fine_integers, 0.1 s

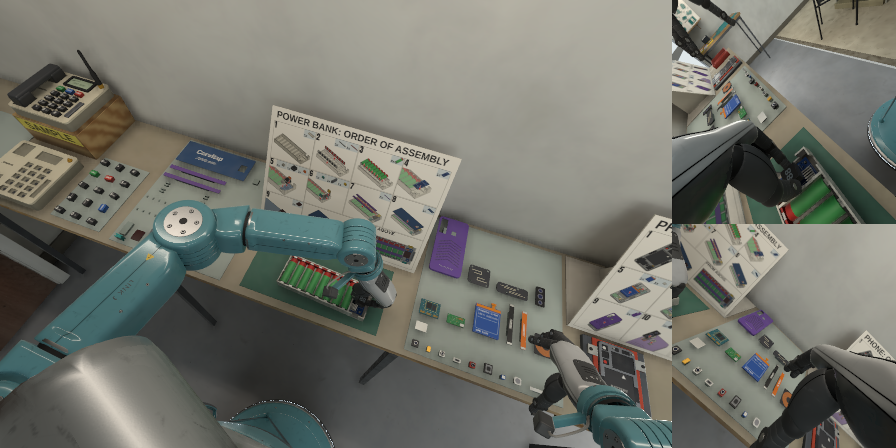R 400 -430 1007, 0 0 -100, 100 0 0, 96, tips 15 -12 123, 21 106 124, 4 106 125. L 461 -107 894, 2 29 -96, 3 96 29, 9, tips 15 -30 124, 16 -62 126, 7 -45 65. Base. Camera 202 -95 1620, 50 13 -86, 33 -94 5
39956,-42983,100654,22206,22196,17,9600,1503,-1203,12307,2120,10565,12424,405,10633,12532,46143,-10724,89427,518,30912,4583,867,1533,-2988,12446,1572,-6248,12565,672,-4462,6498,0,0,0

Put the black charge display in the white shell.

39956,-42982,100660,22204,22194,15,9600,1500,-1198,12309,2123,10560,12426,403,10630,12534,46147,-10719,89329,495,30878,4630,826,1533,-2888,12446,1572,-6348,12565,670,-4462,6485,6,-6,-1
